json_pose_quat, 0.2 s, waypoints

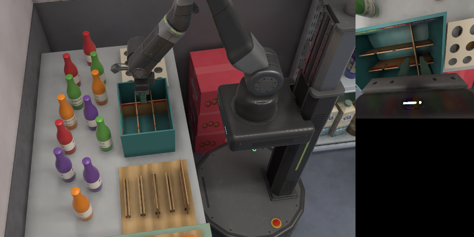R 451 -97 111, 1 0 -100, -7 -100 0, 26. Base. Camera 453 873 1238, -8 -60 -79, -99 14 0
{"arm": {"position": [0.451, -0.097, 0.111], "rotation": [0.000, 0.999, -0.034, 0.004], "gripper": 0.026}, "base": [0.000, 0.000, 0.000]}

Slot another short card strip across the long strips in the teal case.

{"arm": {"position": [0.448, -0.047, 0.161], "rotation": [-0.003, 0.983, -0.183, 0.004]}, "base": [-0.001, 0.000, 0.000]}
